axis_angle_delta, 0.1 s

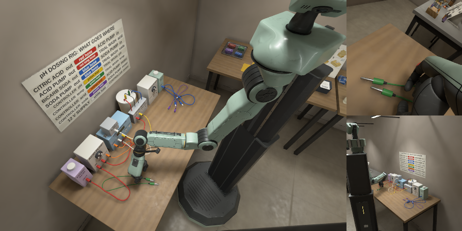R 514 -197 902, -16 1 -99, 86 50 -13, 12, tips 22 34 129, 23 78 130, 8 52 89, -13 49 79. Base. Camera 629 222 1976, -37 -50 -78, -82 57 3

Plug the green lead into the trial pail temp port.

position: -0.3 0.6 -0.2; rotation: 0.73 -0.29 0.62 4.8; gripper: 1.2; thumb: 0.0 -0.1 0.0; index: 0.0 0.0 0.0; middle: 0.0 0.0 0.0; ring: 0.0 0.0 0.0
base: 0.0 0.0 0.0
